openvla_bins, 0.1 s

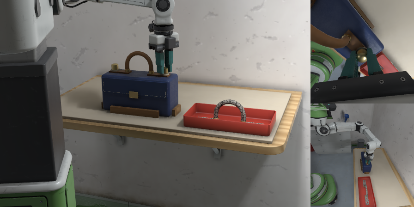R 32 -119 1665, 3 95 32, 80 -21 56, 24. Base. Camera 595, -3 -95 -32

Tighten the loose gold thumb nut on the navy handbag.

128 128 128 129 171 142 0 128 128 128
